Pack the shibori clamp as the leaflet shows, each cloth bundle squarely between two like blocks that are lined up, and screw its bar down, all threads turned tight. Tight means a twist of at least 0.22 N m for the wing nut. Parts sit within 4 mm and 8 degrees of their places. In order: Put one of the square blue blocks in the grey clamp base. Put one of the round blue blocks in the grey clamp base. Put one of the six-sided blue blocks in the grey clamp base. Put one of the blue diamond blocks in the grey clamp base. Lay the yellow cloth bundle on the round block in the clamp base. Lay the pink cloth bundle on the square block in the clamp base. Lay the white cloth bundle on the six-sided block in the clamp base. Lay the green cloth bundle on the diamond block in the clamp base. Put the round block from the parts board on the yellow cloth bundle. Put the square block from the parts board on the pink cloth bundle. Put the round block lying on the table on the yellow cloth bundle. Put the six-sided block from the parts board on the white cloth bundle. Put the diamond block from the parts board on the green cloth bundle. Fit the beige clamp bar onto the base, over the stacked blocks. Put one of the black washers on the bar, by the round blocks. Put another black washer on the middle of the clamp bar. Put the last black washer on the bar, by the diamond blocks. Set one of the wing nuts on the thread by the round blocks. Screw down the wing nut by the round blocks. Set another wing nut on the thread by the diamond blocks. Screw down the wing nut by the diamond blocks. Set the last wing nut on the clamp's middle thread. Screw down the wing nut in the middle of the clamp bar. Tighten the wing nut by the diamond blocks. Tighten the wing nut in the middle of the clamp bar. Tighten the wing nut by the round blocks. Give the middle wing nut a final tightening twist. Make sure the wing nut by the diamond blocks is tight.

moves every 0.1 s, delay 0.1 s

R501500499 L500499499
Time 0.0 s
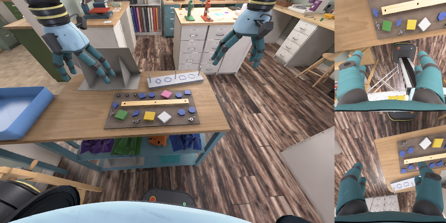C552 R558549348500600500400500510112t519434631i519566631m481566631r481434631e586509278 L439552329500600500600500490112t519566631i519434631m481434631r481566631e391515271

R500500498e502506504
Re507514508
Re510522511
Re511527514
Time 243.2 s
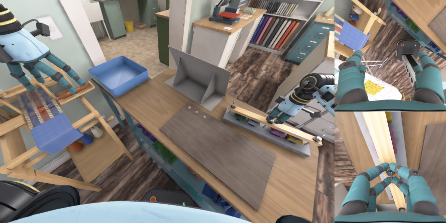C552 R632618334500600500428500430000t518491631i519504629m481511631r481497630e622561258 L419552318500600500600500490112t519566631i519434631m481434631r481566631e379531262

R499500499500511499500m499462472
R499500499500519499500
R499500499500518500500
R499500499500513500500
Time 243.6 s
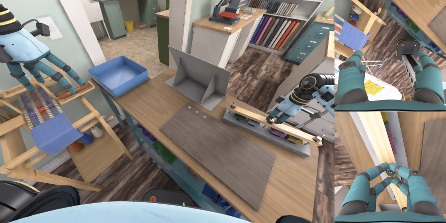C552 R632618334500600500422500438000t518490631i519504629m481511631r481497630e622561258 L419552318500600500600500490112t519566631i519434631m481434631r481566631e379531262

hold
Rt501527484i499475483r499525483
hold
hold
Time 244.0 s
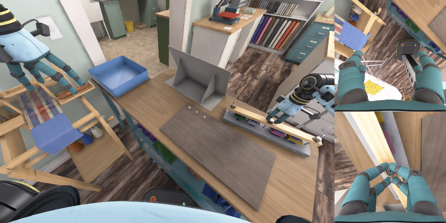C552 R632618334500600500418500442000t518490631i519504629m481511631r481497630e622561258 L419552318500600500600500490112t519566631i519434631m481434631r481566631e379531262

hold
hold
hold
hold
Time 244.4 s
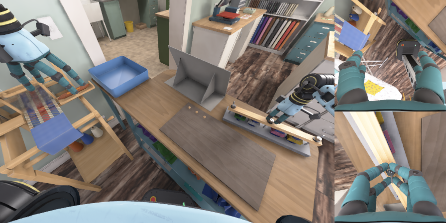C552 R632618334500600500418500443000t518490631i519504629m481511631r481497630e622561258 L419552318500600500600500490112t519566631i519434631m481434631r481566631e379531262

R499500499500503500500i499475483m499461471r499525483
R499500499500509500500
R499500499500515500500
R499500499500515500500
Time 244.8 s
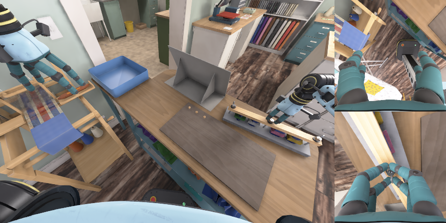C552 R632618334500600500417500444000t518490631i519504629m481511631r481497630e622561258 L419552318500600500600500490112t519566631i519434631m481434631r481566631e379531262

Ri499476484m499461471r499525484
hold
hold
hold
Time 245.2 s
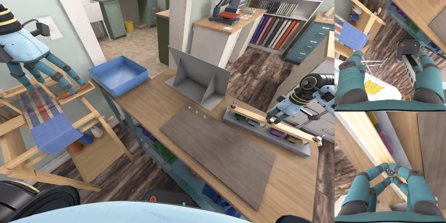C552 R632618334500600500412500453000t518490631i519503629m481511631r481497630e622561258 L419552318500600500600500490112t519566631i519434631m481434631r481566631e379531262

hold
hold
Rt501521489i499482489m499468480r499519489
R499499499500502500500t500508497i500493497m500488495r500507497
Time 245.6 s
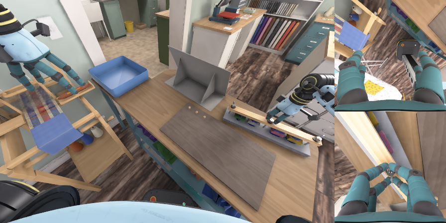C552 R632618334500600500411500454000t518490631i519504629m481511631r481497630e622561258 L419552318500600500600500490112t519566631i519434631m481434631r481566631e379531262

R499499499500494500500t500499500i500501500m500501500r500499500
R499498500500487500500t500497500i500503500m500503500r500497500
R499498500500486499500t500495500i500505500m500505500r500495500
Rt501489500i500514500m500511500r500484499
Rt501493500i500516500m500507500r500482499
